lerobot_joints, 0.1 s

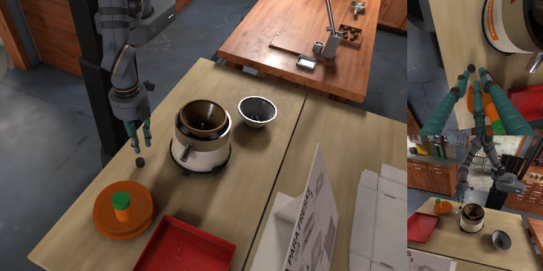R joints 65 -9 37 117 6 27 -23, 347 -424 108, 11 -1 -99, 77 63 8, 30. Torso joints 807. Camera 738 -919 835, -24 63 -74, 90 42 7
{"j1.pos": 65.2, "j2.pos": -9.2, "j3.pos": 36.7, "j4.pos": 116.6, "j5.pos": 5.9, "j6.pos": 26.7, "j7.pos": -23.2, "grip.pos": 24, "t1.pos": 807.5}

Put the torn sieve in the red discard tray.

{"j1.pos": 63.2, "j2.pos": -5.9, "j3.pos": 29.2, "j4.pos": 120.9, "j5.pos": 12.1, "j6.pos": 29.5, "j7.pos": -10.8, "grip.pos": 24, "t1.pos": 807.4}
